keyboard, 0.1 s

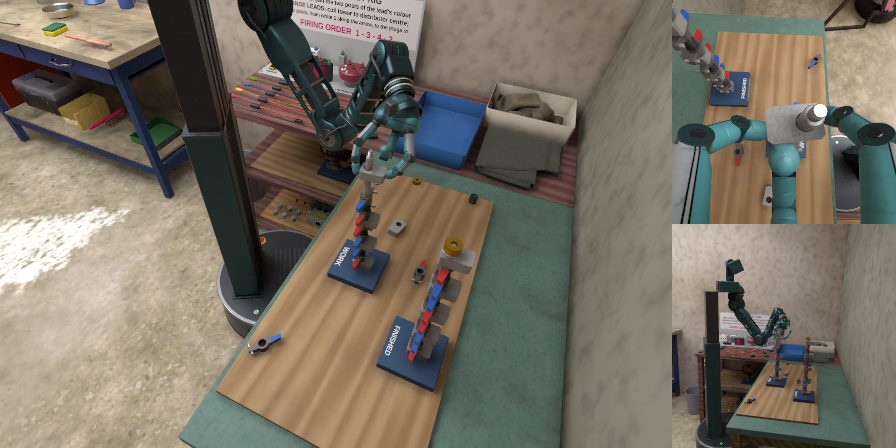R 99 504 619, -28 79 -54, -64 27 72, 46, tips 0 -25 144, 41 24 155, 19 -11 99. Base. Camera 842, 1 73 68, 100 -2 0

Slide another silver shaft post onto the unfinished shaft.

> f14 s1 e1 x15
